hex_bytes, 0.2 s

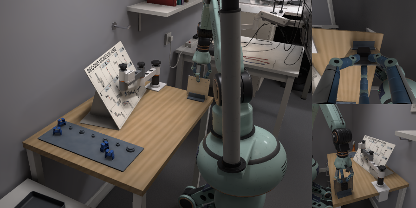R 255 634 1459, 0 100 -3, 61 -2 -79, 23, tips 0 -20 147, 17 10 147, -17 10 147. Base. Camera 1529, 2 48 88, 100 -5 0

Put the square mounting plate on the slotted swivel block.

800800800800800800E8A80084F7FF7C57DF7FF8377D47FF800800800
